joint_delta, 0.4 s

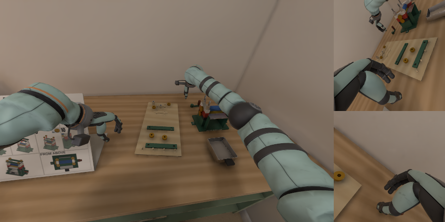R joints 86 42 -50 44 72 -82 65, 747 -310 103, 0 0 -100, 93 -37 0, 29, tips 13 18 104, 20 60 105, 6 60 105. L joints 75 56 -40 125 102 -100 69, 459 85 162, 0 0 -100, -76 65 0, 30, tips 12 -18 105, 20 -61 105, 5 -61 105. Torso joints 204. Base. Camera 175 -23 476, 75 -22 -63, -24 -97 4

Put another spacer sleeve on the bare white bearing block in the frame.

R496507501515502494508499t500500500 L503501499506501498506499t500499500i500500500m500500500 B490487543
